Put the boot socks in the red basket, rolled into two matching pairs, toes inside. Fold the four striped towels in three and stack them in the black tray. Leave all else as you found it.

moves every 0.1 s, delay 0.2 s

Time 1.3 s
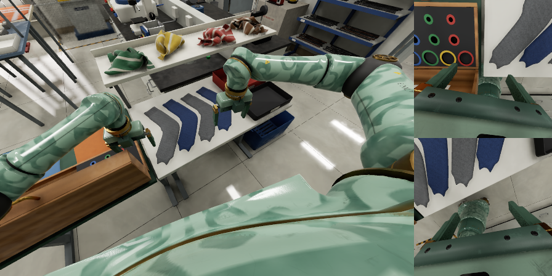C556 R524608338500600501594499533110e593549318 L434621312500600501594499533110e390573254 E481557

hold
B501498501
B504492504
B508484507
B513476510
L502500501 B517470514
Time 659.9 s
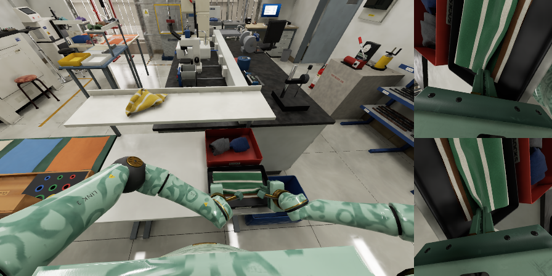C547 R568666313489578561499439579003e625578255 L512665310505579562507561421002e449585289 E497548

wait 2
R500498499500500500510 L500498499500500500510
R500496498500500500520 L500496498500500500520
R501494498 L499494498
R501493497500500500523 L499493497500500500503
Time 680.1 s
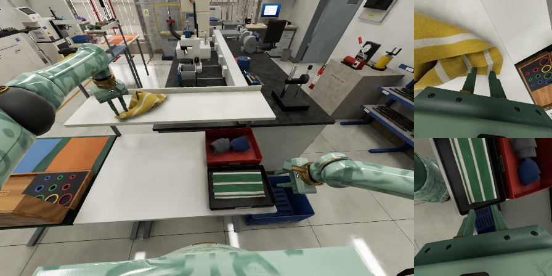C547 R573634309476591532499466594036e636552249 L406597372497600502430500429027e413542298 E497548

L500501499
hold
hold
hold
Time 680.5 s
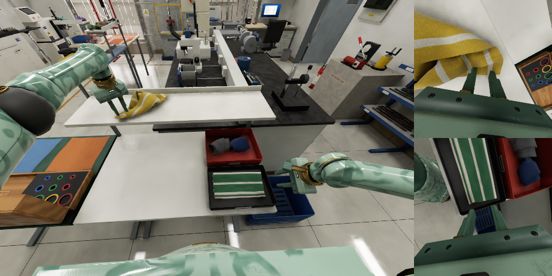C547 R573634309476591532499466594036e636552249 L406597372498600503430500429027e413542298 E497548

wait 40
L499501499500500500493
hold
hold
L500501500
hold
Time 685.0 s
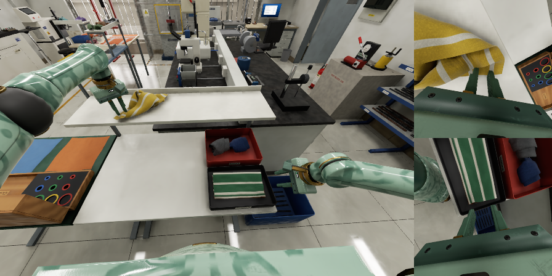C547 R573634309476591532499466594036e636552249 L406597372498600503430501429020e412542298 E497548

hold
hold
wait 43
L500501500500500501492
hold
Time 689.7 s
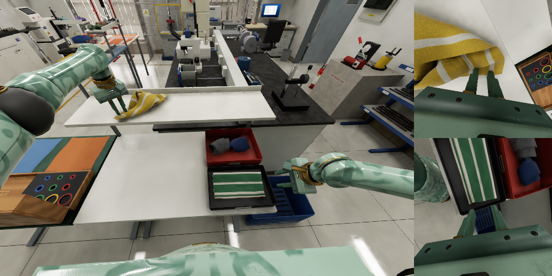C547 R573634309476591532499466594036e636552249 L406597372498600503430501429020e412542298 E497548

hold
L499501499
hold
hold
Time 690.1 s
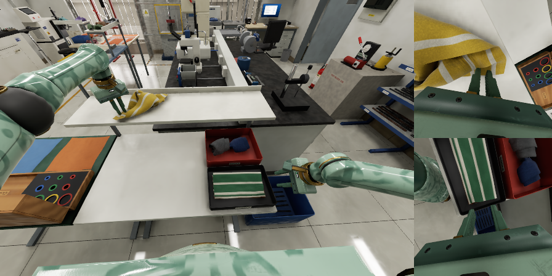C547 R573634309476591532499466594036e636552249 L406597372497600503430500429012e412542298 E497548

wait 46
L500501500500500500494
L500501500500500500494
L499500499
L499500499499500500495
